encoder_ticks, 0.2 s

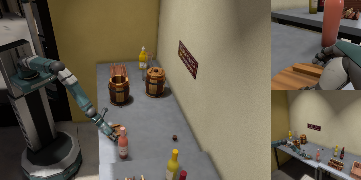R joints -7 73 70 -16 52, 805 128 19, 34 52 -78, 85 -53 2, 59, tips 16 10 124, 24 84 125, 7 84 125. Torso joints 733. Base. Camera 1565 -633 1169, -50 64 -58, 78 62 1
1968,2883,2848,1865,2638,59,16,10,124,24,84,125,7,84,125,733,0,0,2048

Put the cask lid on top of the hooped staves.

1969,2884,2847,1865,2637,41,16,23,123,24,77,125,7,78,124,733,0,0,2048
